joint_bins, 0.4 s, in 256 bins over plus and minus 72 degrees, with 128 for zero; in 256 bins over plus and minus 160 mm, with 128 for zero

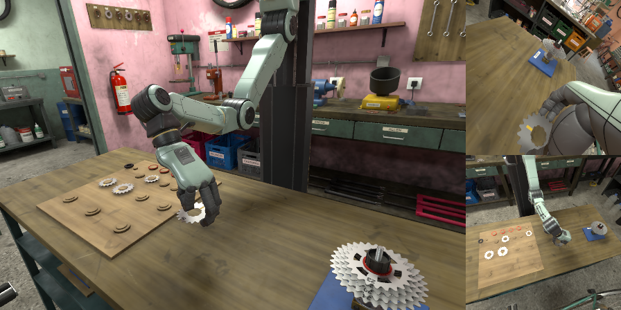R joints 14 42 70 31 -104 -73, 715 -58 116, -3 -12 -99, 37 92 -12, 65, tips 20 14 149, 30 97 150, 8 98 150, -14 52 67. Torso joints 645. Base. Camera 1150 226 450, -86 -36 -37, -36 93 -5

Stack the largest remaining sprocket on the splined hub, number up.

113 136 120 126 134 138 111 128 128 128 128 128 128 128 128 128 128 128 128 128 128 128 128
